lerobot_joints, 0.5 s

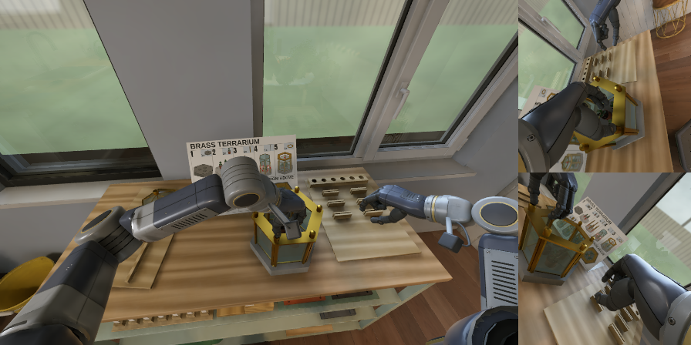R joints 91 43 -53 106 85 -85 -41, 422 -350 203, 28 20 -94, 76 54 35, 13, tips 15 27 124, 15 66 125, 7 43 74, -10 40 66, -21 40 59. L joints 8 71 -68 103 59 -82 25, 392 -105 216, -1 1 -100, -51 86 2, 39, tips 15 -19 125, 23 -74 125, 6 -73 125, -10 -40 66, -21 -40 60. Torso joints 579. Base. Camera 116 -9 649, 75 -7 -65, -9 -100 0
{"right_j1.pos": 91.3, "right_j2.pos": 42.6, "right_j3.pos": -53.4, "right_j4.pos": 105.7, "right_j5.pos": 85.4, "right_j6.pos": -85.5, "right_j7.pos": -40.9, "right_grip.pos": 13, "right_thumb_x.pos": 15.2, "right_thumb_y.pos": 26.9, "right_thumb_z.pos": 124.4, "right_index_x.pos": 14.8, "right_index_y.pos": 66.5, "right_index_z.pos": 125.3, "right_middle_x.pos": 6.7, "right_middle_y.pos": 43.2, "right_middle_z.pos": 74.2, "right_ring_x.pos": -9.9, "right_ring_y.pos": 40.1, "right_ring_z.pos": 65.9, "right_little_x.pos": -21.2, "right_little_y.pos": 39.5, "right_little_z.pos": 59.3, "left_j1.pos": 8.4, "left_j2.pos": 70.9, "left_j3.pos": -67.6, "left_j4.pos": 102.9, "left_j5.pos": 58.8, "left_j6.pos": -82.4, "left_j7.pos": 25.2, "left_grip.pos": 41, "left_thumb_x.pos": 15.4, "left_thumb_y.pos": -19.2, "left_thumb_z.pos": 125.0, "left_index_x.pos": 23.3, "left_index_y.pos": -73.5, "left_index_z.pos": 125.2, "left_middle_x.pos": 6.2, "left_middle_y.pos": -73.0, "left_middle_z.pos": 125.1, "left_ring_x.pos": -9.8, "left_ring_y.pos": -39.9, "left_ring_z.pos": 66.3, "left_little_x.pos": -21.2, "left_little_y.pos": -39.6, "left_little_z.pos": 59.6, "t1.pos": 578.7, "forward.pos": 0.0, "left.pos": 0.0, "turn_left.pos": 0.0}

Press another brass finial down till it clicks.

{"right_j1.pos": 91.5, "right_j2.pos": 42.4, "right_j3.pos": -53.4, "right_j4.pos": 105.9, "right_j5.pos": 85.4, "right_j6.pos": -85.6, "right_j7.pos": -41.0, "right_grip.pos": 13, "right_thumb_x.pos": 15.1, "right_thumb_y.pos": 26.5, "right_thumb_z.pos": 124.4, "right_index_x.pos": 14.7, "right_index_y.pos": 66.1, "right_index_z.pos": 125.2, "right_middle_x.pos": 6.5, "right_middle_y.pos": 43.5, "right_middle_z.pos": 73.7, "right_ring_x.pos": -10.0, "right_ring_y.pos": 40.4, "right_ring_z.pos": 65.0, "right_little_x.pos": -21.0, "right_little_y.pos": 39.6, "right_little_z.pos": 59.4, "left_j1.pos": -1.8, "left_j2.pos": 75.6, "left_j3.pos": -66.9, "left_j4.pos": 94.6, "left_j5.pos": 58.1, "left_j6.pos": -80.9, "left_j7.pos": 28.6, "left_grip.pos": 41, "left_thumb_x.pos": 14.9, "left_thumb_y.pos": -19.5, "left_thumb_z.pos": 124.7, "left_index_x.pos": 23.8, "left_index_y.pos": -73.1, "left_index_z.pos": 125.3, "left_middle_x.pos": 6.1, "left_middle_y.pos": -72.9, "left_middle_z.pos": 125.2, "left_ring_x.pos": -10.6, "left_ring_y.pos": -39.9, "left_ring_z.pos": 65.8, "left_little_x.pos": -20.9, "left_little_y.pos": -39.6, "left_little_z.pos": 59.7, "t1.pos": 579.6, "forward.pos": 0.0, "left.pos": -0.2, "turn_left.pos": 0.0}
